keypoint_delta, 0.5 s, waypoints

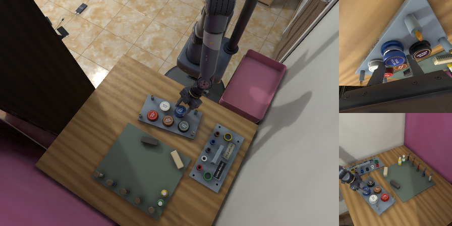R 71 1048 404, -45 83 -32, 57 0 -82, 55. Base. Camera 1116, 1 94 34, 100 -1 0

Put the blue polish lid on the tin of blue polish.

R498510499504499492493500508 B500500500
